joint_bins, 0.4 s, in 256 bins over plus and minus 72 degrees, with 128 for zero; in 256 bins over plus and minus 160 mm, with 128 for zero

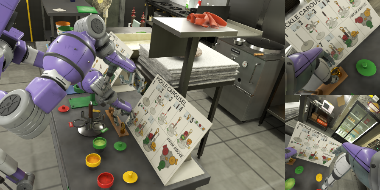R joints 122 46 -62 99 -108 100 -133, 541 -196 363, 0 0 -100, 100 0 0, 96, tips 15 -12 123, 23 106 124, 6 106 125, -10 40 66. L joints 85 19 -68 91 27 -86 66, 585 14 59, 2 1 -100, -100 -6 -2, 38, tips 15 -21 124, 23 -73 125, 7 -74 125, -10 -40 66. Torso joints 452. Base. Camera 454 -907 748, 19 85 -49, 98 -16 11

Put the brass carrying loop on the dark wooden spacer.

128 128 128 128 128 128 128 255 128 128 128 128 128 128 128 128 128 128 128 128 124 128 124 123 124 136 131 100 128 128 128 128 128 128 128 128 128 128 128 128 129 128 128 128
